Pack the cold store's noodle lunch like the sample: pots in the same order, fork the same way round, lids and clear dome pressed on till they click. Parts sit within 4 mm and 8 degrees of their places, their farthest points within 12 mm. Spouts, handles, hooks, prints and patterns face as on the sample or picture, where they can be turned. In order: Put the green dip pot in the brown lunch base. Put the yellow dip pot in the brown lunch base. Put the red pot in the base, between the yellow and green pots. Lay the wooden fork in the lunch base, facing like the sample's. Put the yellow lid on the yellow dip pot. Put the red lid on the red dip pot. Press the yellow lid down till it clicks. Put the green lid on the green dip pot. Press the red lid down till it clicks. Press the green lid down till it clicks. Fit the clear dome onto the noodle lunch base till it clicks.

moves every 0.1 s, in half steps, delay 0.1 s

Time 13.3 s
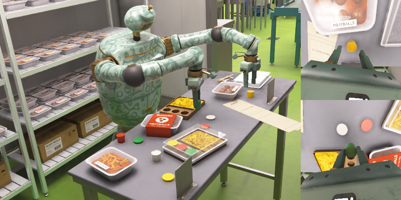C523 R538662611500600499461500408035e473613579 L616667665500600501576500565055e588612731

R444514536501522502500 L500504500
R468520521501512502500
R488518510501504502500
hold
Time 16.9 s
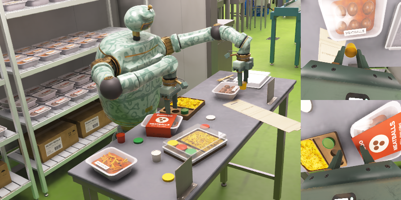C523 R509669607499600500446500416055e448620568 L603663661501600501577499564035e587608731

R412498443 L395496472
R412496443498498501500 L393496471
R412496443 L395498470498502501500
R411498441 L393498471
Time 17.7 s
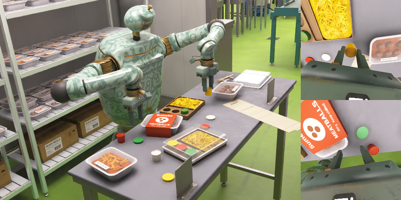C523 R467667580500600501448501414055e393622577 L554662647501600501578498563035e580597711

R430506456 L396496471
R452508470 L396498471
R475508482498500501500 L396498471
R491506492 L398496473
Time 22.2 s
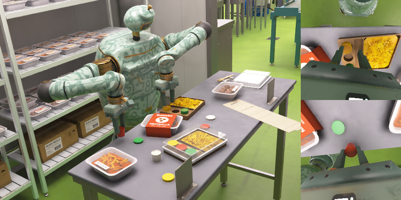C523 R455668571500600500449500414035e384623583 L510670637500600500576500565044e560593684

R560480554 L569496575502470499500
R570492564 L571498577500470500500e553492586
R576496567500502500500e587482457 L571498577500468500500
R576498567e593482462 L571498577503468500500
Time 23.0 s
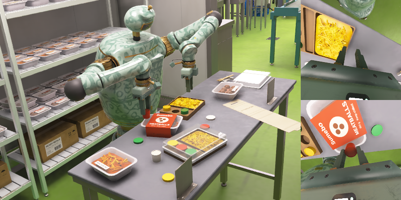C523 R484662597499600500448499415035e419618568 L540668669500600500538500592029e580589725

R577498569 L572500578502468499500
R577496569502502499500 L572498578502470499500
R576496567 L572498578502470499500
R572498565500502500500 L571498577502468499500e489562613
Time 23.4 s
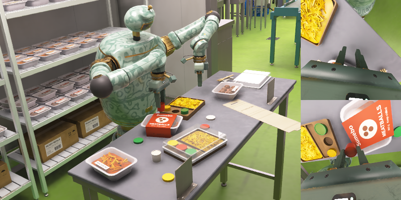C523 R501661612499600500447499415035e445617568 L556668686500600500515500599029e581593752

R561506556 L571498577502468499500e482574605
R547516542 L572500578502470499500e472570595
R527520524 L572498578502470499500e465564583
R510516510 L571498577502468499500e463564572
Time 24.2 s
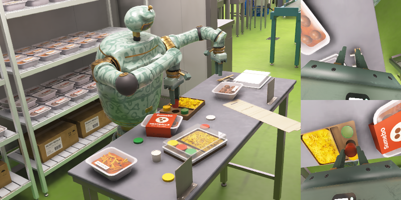C523 R517665625499600500446499416035e466619574 L587667720499600500468500595029e568621790

L573498580503468500500
L571500577503470500500
L562506566503474497500
L549512553503480497500
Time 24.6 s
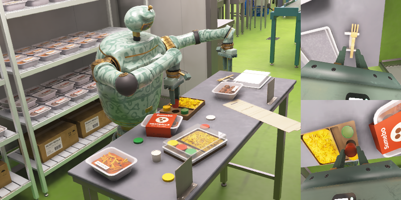C523 R517665625499600500446500416035e466619574 L604668739499600500444499583029e562629796

L531514534502488499500
L514516517502494499500
hold
L501502502
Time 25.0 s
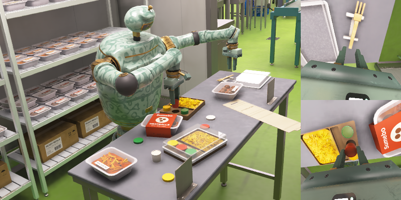C523 R517665625499600500446500416035e466619574 L610671745499600501438499579029e561629797

hold
hold
hold
R498508501
R498518501499500498500 L500500500
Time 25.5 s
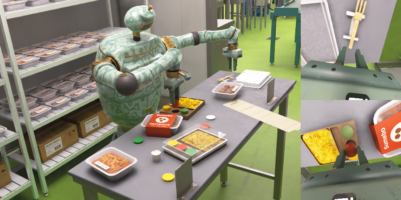C523 R517666625499600500446500416035e466620574 L610671746500600501438499578029e561629797

R500526500 L500508500
R500530500 L501520502
R498528501 L503532500
R498526501 L503538500
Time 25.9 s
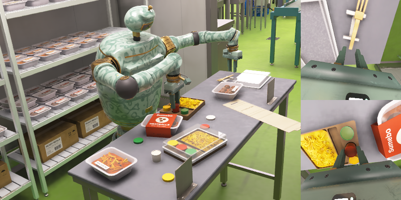C523 R517673625500600499446499416035e466624574 L610676746500600501438499578029e561630797

R500520500 L501528502499500498500
R499514498 L498516501
R497508500 L498506501
R498502501
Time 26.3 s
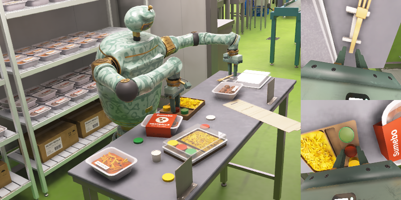C523 R517676625500600499446499416035e466626574 L611680746500600501438499579029e560630797

hold
hold
R498502501500500500509 L500500500500500500480
hold
R500500500
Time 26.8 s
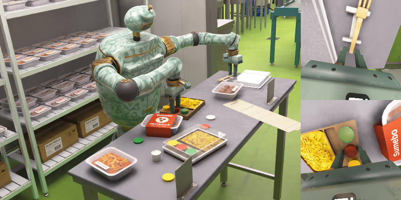C523 R516676625500600499446499416044e466626574 L611680746500600501438500578012e560630797

L498498501
hold
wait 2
R499488498 L500486500
R499474493500502500500 L499472498
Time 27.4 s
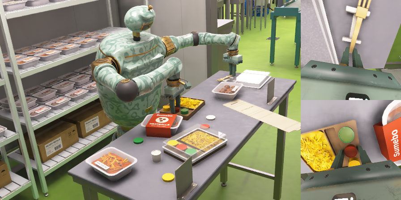C523 R517676625500600499446499416044e466626574 L611680746500600501438499579011e560630797

R500468472500506500500 L495458494500508500500
R501470448500510500500 L491452486500518500500
R504478419500516500500 L484462471500534500500
R506490400500520500515 L479478458500550500500
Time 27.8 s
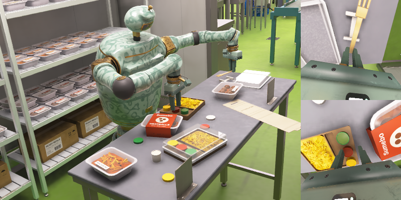C523 R517670619500600499443500418044e462622572 L610672744500600500443500582011e561629796

R507496391498522501500 L475490451501560502500
R505498390498522501500 L473496448500564500500
R505498390500522500500 L473498448498564501500
R505498390499522498500 L471496449498564501500
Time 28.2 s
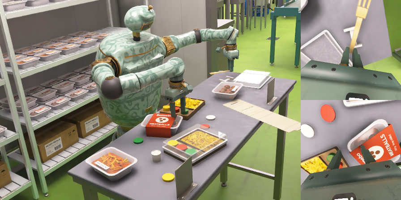C523 R518669595499600500430499429059e451620569 L605669734500600501484499599011e565625793

R507498388497522500500 L471496449500564500500
R508496390497522500500 L473496448500564500500e524476473
R508496390499522498500 L474498449498564501500e524472470
R507498388499522498500 L474498449498564501500e523474468
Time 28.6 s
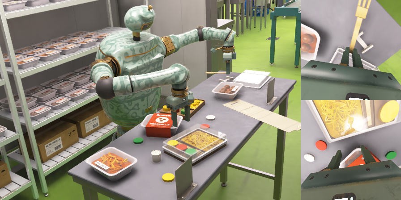C523 R519668568499600500418500443059e448618568 L598668720500600501539499592011e572619786

R505500390498522501500 L473496448500564500500e522476464
R508498390498522501500 L473498448500566500500e522476464
R509496394497522500500 L474496449498564501500e521474462
R505498402497520500500 L472496450498564501500e523480458
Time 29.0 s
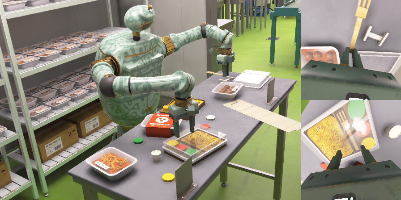C523 R520668546499600501410500456059e452617570 L593668710500600501574499567011e576614780

R506498428497514500500 L471496452499564498500e521486459
R504500455497508500500 L468498451499564498500e520486458
R502500477497504500500 L463496461498564501500
L455496467498564501500
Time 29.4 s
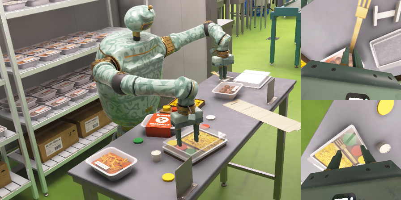C523 R521667530499600500406500467059e464617573 L587668699501600501597499523011e580610770

L448498475500564500500
L445500478500564500500
L445500478498564501500
L447498479498564501500
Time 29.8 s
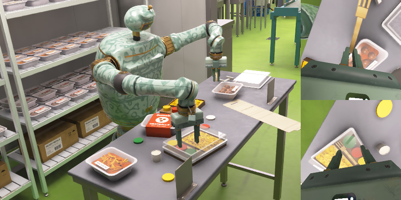C523 R521667529499600500406499467059e465617574 L576667692500600501596500473011e583609764

L445498480500566500500
L445500478500564500500
L445500477498564501500
L447498479498564501500e507492458
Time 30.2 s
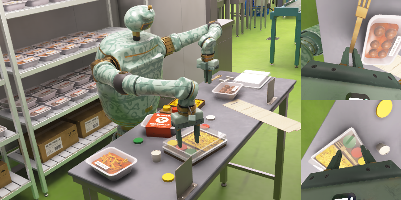C523 R521667529499600499406499467059e465617574 L564667687500600501571500430011e585609756

L445498480500564500500
L444498479500564500500
L445500477500564500500
L447500479500564500500
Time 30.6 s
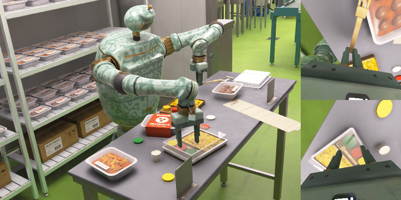C523 R521667529499600499406499467059e465617574 L552667682501600500529500404011e587607745

L447498479498564501500
L444500479500564503500
L447500479500560500500
L454498481500556500500
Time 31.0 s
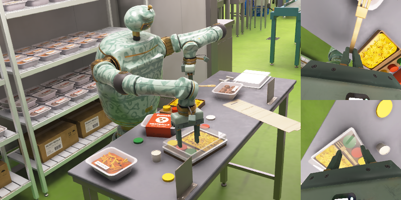C523 R521667529499600499406499467059e465617574 L538667676500600501473501404011e587608727

L463498486498542501500
L475500492498526501500
L489500496500512500500
hold
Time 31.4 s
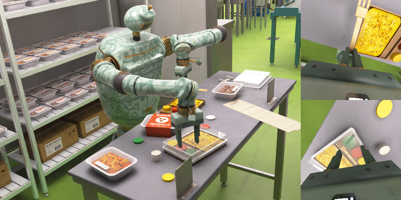C523 R521667529499600499406499467059e465617574 L532667673501600500448500414011e586609720

hold
hold
B500496500
B501486500
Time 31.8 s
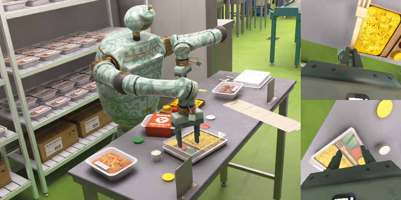C523 R521667529499600499406499467059e464617573 L531667673500600500447500415011e585609719

B503472501
B504460501
B504452501
B504449501
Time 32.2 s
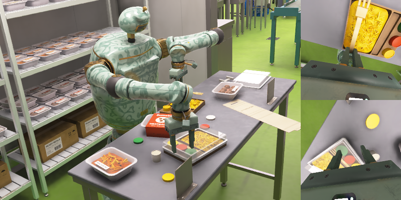C523 R512668515499600499406499467059e455617560 L522667659500600500448500415011e576609706

B504451501
B504458501
B503469501
B502483500
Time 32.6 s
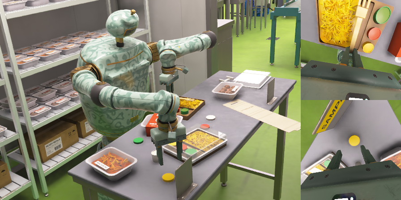C523 R502668501500600500406500467059e446617547 L511667645501600501448501415011e567609694

hold
hold
hold
hold
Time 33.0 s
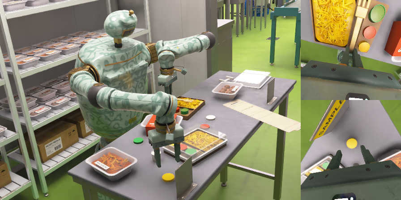C523 R501667499499600499406499467059e444617544 L510667644501600500448500415011e565609690

hold
hold
hold
hold
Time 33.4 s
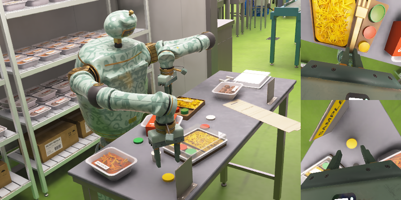C523 R501667499499600499406499467059e444617544 L510667643501600500448500415011e565609690

hold
hold
R498508501 L498508501503500503500
R498522501 L496518501505500506500
R497538500 L494528499505500509500
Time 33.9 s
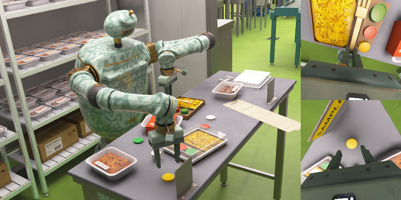C523 R501669499499600499406499467059e444618544 L510669643499600502448501415011e565610690

R496548501 L496532498503500507500
R496548501 L497528500502500506500
R496542501502500499500 L498522501
R497528500 L498516501
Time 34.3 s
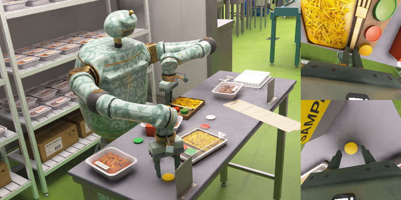C523 R500680499499600500406499467059e442624543 L509676643493600504448500415011e566618690

R498516501 L500512500
hold
hold
R500500500
hold
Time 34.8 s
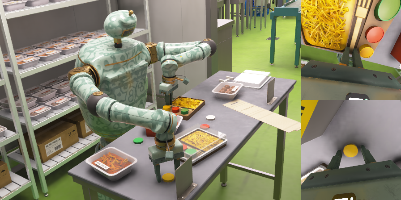C523 R500683499500600500406500467059e442625543 L509677643494600504448500415011e566619690

R500500500500500500480 L498502501500500500506
hold
hold
hold
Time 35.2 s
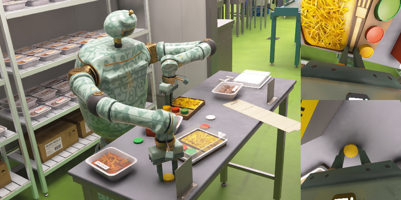C523 R500683499499600500406499467042e443625543 L509677643494600504448500415017e566619690

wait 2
R500486500 L498490501
R500470503 L502476499
R498448507 L510464487499502498500
R498436517 L520462471
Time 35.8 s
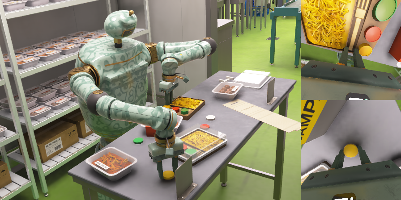C523 R500676499500600500406500467042e442622542 L511673642494600504447500415017e565615690

R501448543500498500500 L534472447500504497500
R501466568 L547486428500506497540
R501482590501498502500 L554494420497506497540
R502492607501496502500 L557496418496506495530
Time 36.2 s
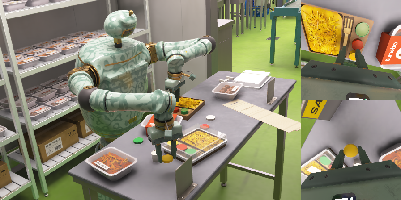C523 R500668513500600499406499466042e433618540 L520669627496600504444501417058e564614684

R503496611 L556496416496506495500
R503498611503498500500 L557496415497506497500
R501498612503496500500 L557498415496506495500
R501496612 L556498416495508497500
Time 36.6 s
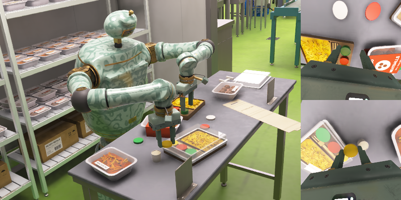C523 R501668534500600499407499464042e430618539 L532668611498600504441501419059e561616677

R502496614502496499500 L556498416495508497500
R504498613 L555502422496506495500
R503498611501496502500 L542512438496504495500
R504498613 L529522456
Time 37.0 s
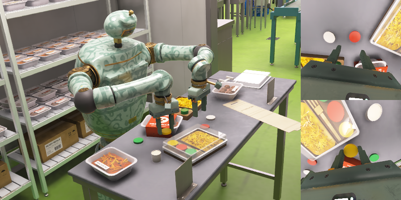C523 R502667561500600499408499461042e434619540 L544669592500600502437501423059e554620663

R502496614503498500500 L515524477
R502496614503496500500 L505520493
R503498611 L500512500
R503498611502496499500e565516532 L500504500499502498500
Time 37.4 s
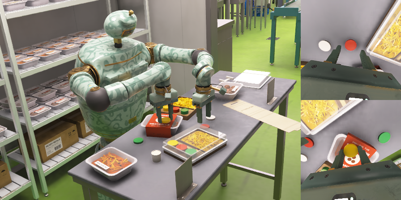C523 R503667583499600499409499459042e442620543 L546673590500600501436501423059e553623661

R503496611
R503496611500498500500
R503498611501496502500
R503496611
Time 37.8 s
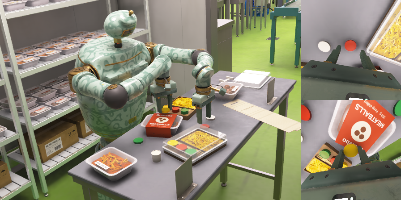C523 R504666608500600499410499457042e457622551 L546674589501600501436501423059e553623661

R502496607502498499500 L498498501
R503498598502496499500
R502498573
R501498546
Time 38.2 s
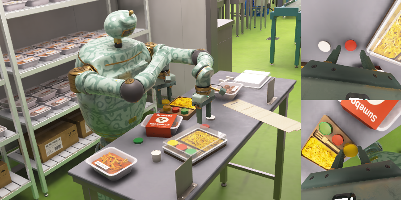C523 R505666630500600499411499454042e472623565 L546673590501600501436501423059e553623661

R499498521
hold
hold
hold
hold
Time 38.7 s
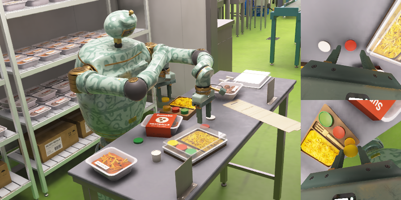C523 R505666634500600500411500454042e475623570 L546674589501600501436501423059e553623661

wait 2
R502510496
R504520492 L498500501
R505526491498500501500 L500510500
R507526492 L501522502
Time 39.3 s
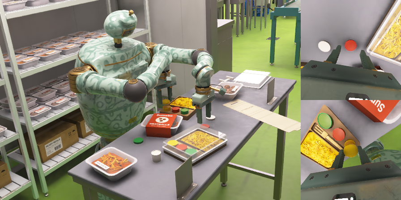C523 R506669633500600500411499454042e475625569 L546674589501600501436501423059e553623661

R503524495 L501532502
R502518499 L501538502
R500512500 L498530501
R498508501 L498518501
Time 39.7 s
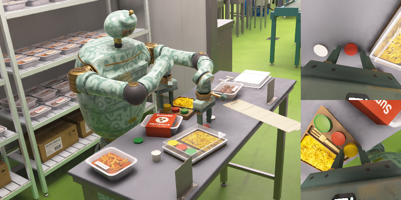C523 R506674632499600499411499454042e475628569 L547681590501600501436501423059e553628661

hold
L500502500500498500500
hold
hold
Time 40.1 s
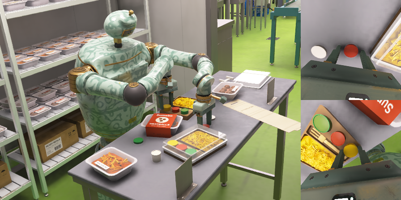C523 R506675632499600499411499454042e474628569 L547683590501600501436501423059e553630661

R500500500500500500510 L498498501500500500479
R500500500500500500508
hold
hold
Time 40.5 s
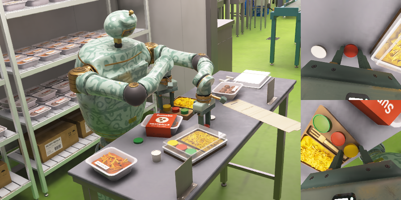C523 R507675632499600499411499454050e474628568 L547683590501600501436501423042e553630661

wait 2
R498492501
R498484501
R498480501
R498482501
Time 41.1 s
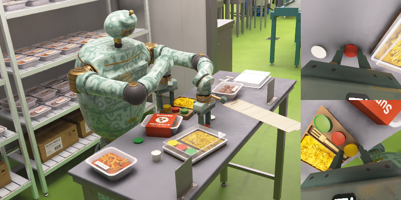C523 R506673632499600499411499454050e475627568 L547683590501600501436501423042e553630661

R500488500
R500496500
hold
R498500501499500498463
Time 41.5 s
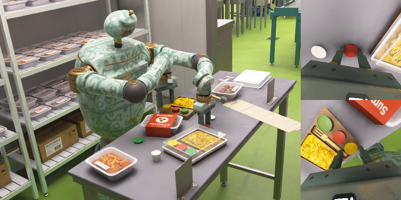C523 R506671632499600499411499454050e475626569 L547683590501600501436501423042e553630661

hold
hold
hold
hold
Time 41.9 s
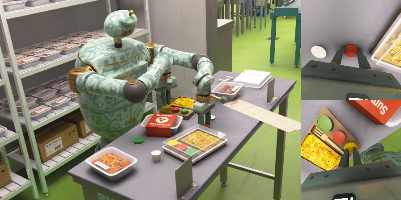C523 R506671632500600499411499454013e475625569 L547683590501600501436501423042e553630661

R500506500
R498512501e500518500
R498520501
R498526501
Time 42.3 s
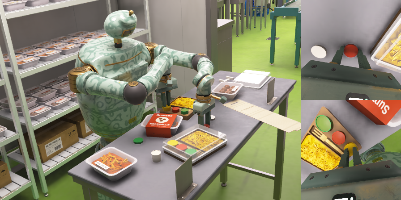C523 R506673632500600499411500454013e475628569 L547683590501600501436501423042e553630661

R497530500
R497536500
R497538500
hold
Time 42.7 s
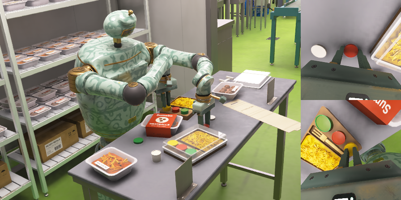C523 R506673632501600499411500454013e474628569 L546683590501600501436501423042e553630661

hold
R499526498
R497512497
R494490489
R487472477 L502496499
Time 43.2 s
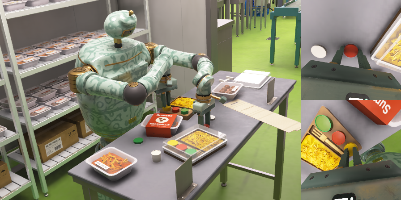C523 R506673632500600499411499454013e475628569 L547683590500600501436501423042e553630661

R473468455500498500500 L500484500
R463480435500498500540 L497470503
R459490420500498500540 L494452505
R455498416501498502531 L489440512
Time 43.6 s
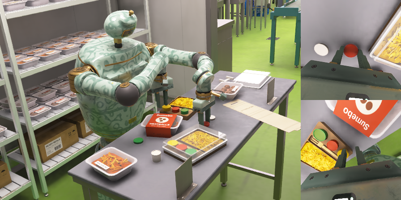C523 R500668620500600499411500453043e468624560 L546678590501600501436501423042e553628661

R452500413 L472448533500502500500
R452500413498498501500 L456464554
R454500414 L443480572501502502500
R454500414 L434490584
